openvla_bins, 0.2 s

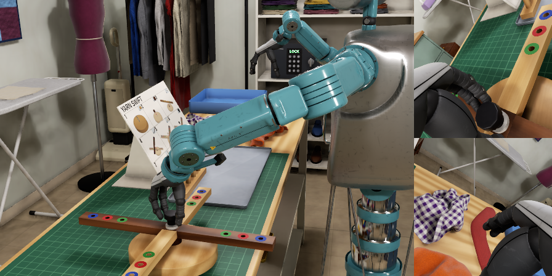R 226 -255 1957, 2 95 30, -77 -17 61, 96, tips 15 -12 123, 21 106 124, 4 106 125. L -84 180 1155, 7 95 29, 65 18 -74, 42, tips 15 -18 124, 24 -76 125, 6 -76 125. Base. Camera 624, -3 -95 -30

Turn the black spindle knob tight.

128 128 128 128 128 128 255 128 128 128 128 128 128 128 128 128 129 128 127 127 78 112 112 128 128 128 128 128 128 128 128 128 128 128 128
